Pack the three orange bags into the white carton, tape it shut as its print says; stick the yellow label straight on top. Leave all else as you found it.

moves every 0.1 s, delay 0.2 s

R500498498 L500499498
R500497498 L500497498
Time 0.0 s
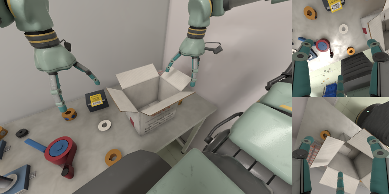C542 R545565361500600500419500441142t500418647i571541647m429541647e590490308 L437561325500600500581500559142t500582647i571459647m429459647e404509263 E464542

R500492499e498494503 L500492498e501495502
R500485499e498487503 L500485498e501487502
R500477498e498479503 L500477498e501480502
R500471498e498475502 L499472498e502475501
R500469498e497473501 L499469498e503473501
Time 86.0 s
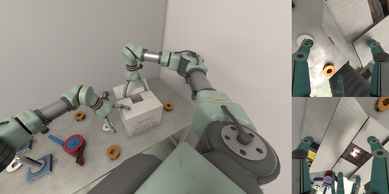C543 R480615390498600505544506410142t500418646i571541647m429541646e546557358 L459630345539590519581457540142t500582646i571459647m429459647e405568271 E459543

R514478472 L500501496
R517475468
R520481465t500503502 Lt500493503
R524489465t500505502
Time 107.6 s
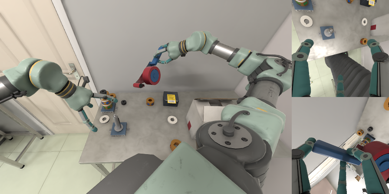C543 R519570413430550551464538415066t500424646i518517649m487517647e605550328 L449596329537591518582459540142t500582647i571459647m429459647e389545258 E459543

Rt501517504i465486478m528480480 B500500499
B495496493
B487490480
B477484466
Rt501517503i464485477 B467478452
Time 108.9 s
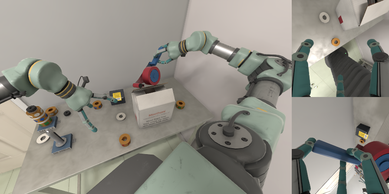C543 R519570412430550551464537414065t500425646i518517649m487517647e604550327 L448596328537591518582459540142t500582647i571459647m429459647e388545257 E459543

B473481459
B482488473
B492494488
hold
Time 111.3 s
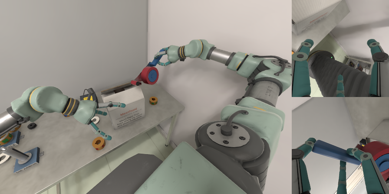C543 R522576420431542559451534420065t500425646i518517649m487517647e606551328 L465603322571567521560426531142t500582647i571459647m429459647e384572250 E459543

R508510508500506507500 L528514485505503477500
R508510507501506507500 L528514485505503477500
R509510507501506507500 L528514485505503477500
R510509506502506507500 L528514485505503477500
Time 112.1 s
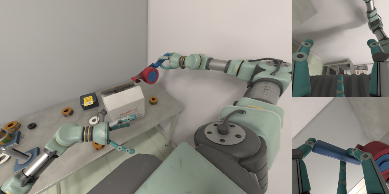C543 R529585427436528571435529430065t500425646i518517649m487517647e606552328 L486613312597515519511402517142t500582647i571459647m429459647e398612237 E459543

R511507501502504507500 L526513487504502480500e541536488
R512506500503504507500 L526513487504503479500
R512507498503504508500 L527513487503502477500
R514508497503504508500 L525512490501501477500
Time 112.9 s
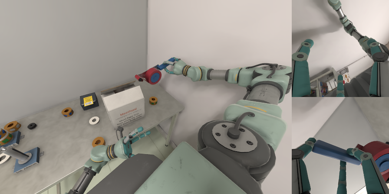C543 R539592429441513579424523439065t500425646i519517649m487517647e607555326 L502620306591462517460410515142t500582647i571459647m429459647e428635229 E459543

R506500496501501504500 L491492518483493486500
R502498497 L486489521481492489500
L482488523480492491500
R499498497500500501500 L481487525480492492500
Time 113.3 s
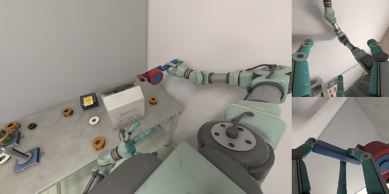C543 R542593428442508581422521441065t500425646i519517649m487517647e607555326 L500618313581451532442423527142t500582647i571459647m429459647e435638226 E459543

L481487525480493492500
L482486524479493491500
L481486524479492491500
L481486524479492491500
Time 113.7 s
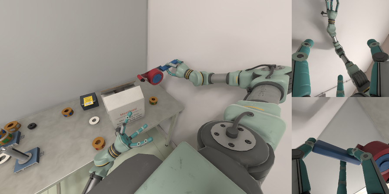C543 R542594428442508581422522441065t500425646i519517649m487517647e607555326 L493614324572454552432438539142t500582647i571459647m429459647e434639224 E459543

R499496498 L481486525480492492500
L481486525480492492500
L481485525480492492500
L482485524479492492500
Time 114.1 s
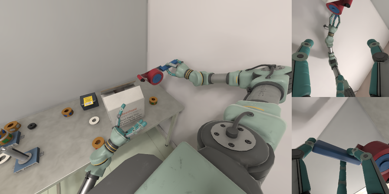C543 R542594428442508581422522441065t500425646i519517649m487517647e607555326 L486610334562463569423456546142t500582647i571459647m429459647e430637225 E459543

L482485525479492492500
L482485525479492492500
L481486526479492491500
L481486525479492492500
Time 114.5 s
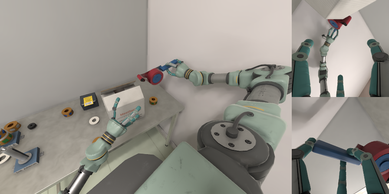C543 R542594428442508581422522441065t500425646i519517649m487517647e607555326 L480605344552477582415477547142t500582647i571459647m429459647e417629233 E459543

L481486525479492492500
L481486525480492493500
L481486525480493492500
L481485525479493492500
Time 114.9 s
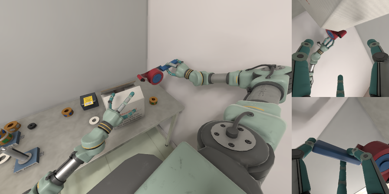C543 R542594428442508581422522441065t500425646i519517649m487517647e607555326 L473601354542494591409498542142t500582647i571459647m429459647e405613245 E459543

L481485526479492492500
L481485526479492492500
L482486526479493492500
L481486526479493492500
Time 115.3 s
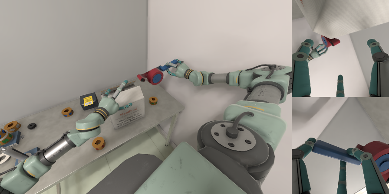C543 R542594428442508581422522441065t500425646i519517649m487517647e607555326 L466598364534514593406516531142t500582647i571459647m429459647e399595256 E459543

L482488526479493492500
L482489526479492492500
L482490526479492492500
L482491525480493492500
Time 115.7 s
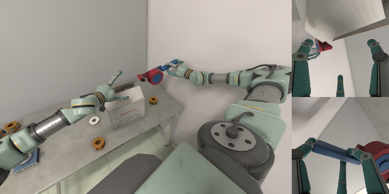C543 R542594428442508581422522441065t500425646i519517649m487517647e607555326 L459594374528535589407532517142t500582647i571459647m429459647e399574265 E459543

L484493521483494493500
L487494515487495495500
L492495508492497497500
hold
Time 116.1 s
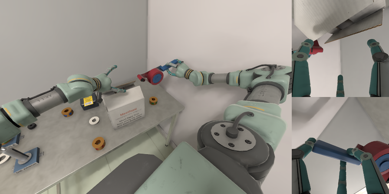C543 R542594428442508581422522441065t500425646i519517649m487517647e607555325 L453593382525550583409541502142t500582647i571459647m429459647e403559270 E459543

hold
L501499497499500500500
hold
hold
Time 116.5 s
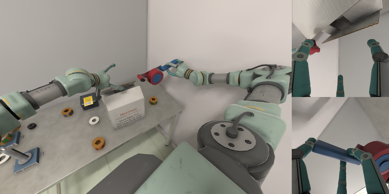C543 R542593428442508581422522441065t500425646i519517649m487517647e608555325 L452592384525554580410543499142t500582647i571459647m429459647e406554273 E459543

R500498498 L500500497
R500504499 L500507496501499500500
R501513500499500501500 L499515495
R502526501498499501500 L499523495500498499500
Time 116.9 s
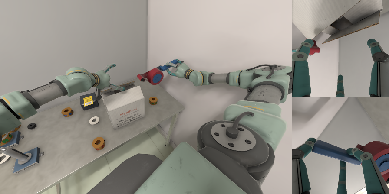C543 R543594428442508581422522441065t500425646i519517649m487517647e607555326 L452593384524555580410543498142t500582647i571459647m429459647e406554273 E459543

R504536502497499501500 L499525495
R503542501 L500524496
R502542500 L500520496
R500541498 L500518497
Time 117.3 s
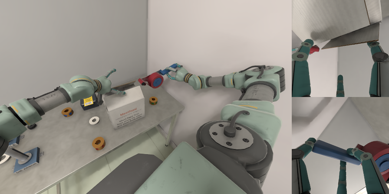C543 R544606429441510580423520440065t500425646i519517649m487517647e603558330 L452602383523554581410544497142t500582647i571459647m429459647e406561272 E459543

R499541497 L500518497
R498540497 L500519497
R498540498 L500520497
R498533498 L500520497i502502500
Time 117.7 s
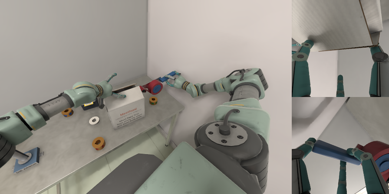C543 R544622429441510580423520440065t500425646i519517649m487517647e596565336 L451608383523554581410543497142t500581647i569457647m429459647e406565272 E459543

R498524498 L500519498i503503500
R499512498e488509507 L500515498t500502499
L500511498500500500500i506504499
hold
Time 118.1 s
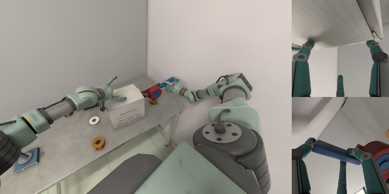C543 R543633429441510580423520440065t500425646i519517649m487517647e590571340 L451613383523554581410543497142t500581647i566457648m429459647e407569272 E459543

Lt500503499i508504498
L500507498500500499500
R499498499 Lt500504499i509504497
Li510505497
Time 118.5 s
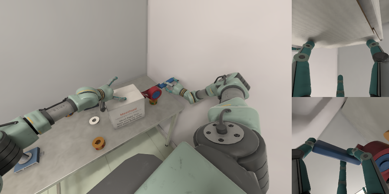C543 R543633429441510580423520440065t500425646i519517649m487517647e590571340 L451613383522554581410543496142t500580647i567457648m429459647e407570273 E459543

Lt500504498i511505497
Lt500504498i511505497
R499497500 Lt500504498i512504496
Li512504496
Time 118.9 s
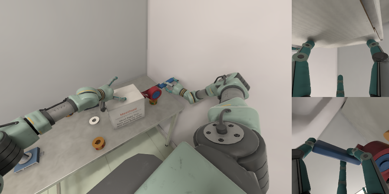C543 R543633429441510580423520440065t500425646i519517649m487517647e590571340 L451613383522554581410543496142t500581647i568459647m429459647e407570273 E459543

R499497500
Lt500504499i512504496
hold
Li512503496
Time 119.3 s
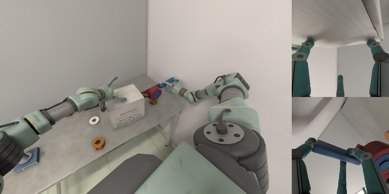C543 R543633430441510580423520440065t500425646i519517649m487517647e589571341 L452613383522554581410543496142t500581646i570459647m429459647e407570273 E459543

hold
R497498497 L499507497t500505498
R494498493499501501500
R494498492
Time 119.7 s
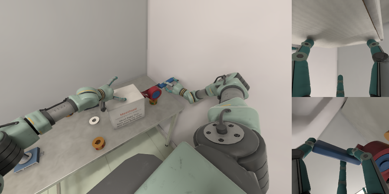C543 R543633430441510580423520440065t500425646i519517649m487517647e589571341 L452613383522554581410543496142t500581647i571460647m429459647e407570273 E459543

Li511502496
R499497498499500502500
hold
Li511501496
